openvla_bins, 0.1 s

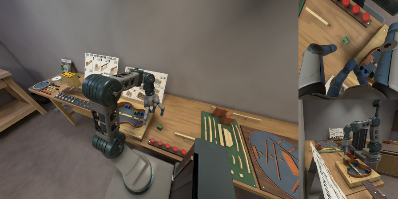R 35 91 717, 19 80 57, -85 -16 50, 69, tips 0 -58 157, 128 0 134, 0 30 157, 15 0 135. Base. Head -69 43. Camera 695, 0 -73 -68

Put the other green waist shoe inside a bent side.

135 139 135 127 130 135 110 128 128 128 128 128 128 128 128 128 129 128 126 128 128 128 128 128
